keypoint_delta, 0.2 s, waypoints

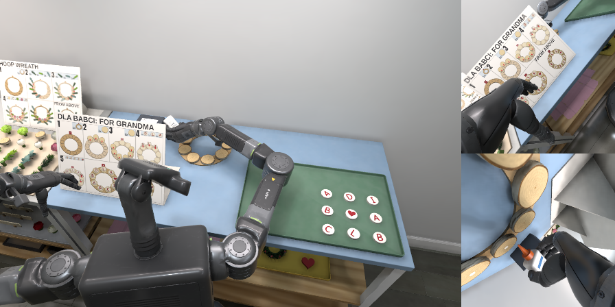R -243 799 945, -51 25 82, -74 35 -57, 38, tips 15 19 125, 21 72 125, 5 72 125, -12 72 122, -28 69 109. L -539 735 532, 3 100 3, -52 4 -86, 96, tips 15 12 123, 21 -106 124, 4 -106 125, -13 -107 122, -28 -104 102. Base. Camera 880, -1 71 70, 100 1 0

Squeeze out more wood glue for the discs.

R501502464488505491510494508t499512498i500494499m499497499r500498500l500500500 L501499499499501500499501500 B500500500
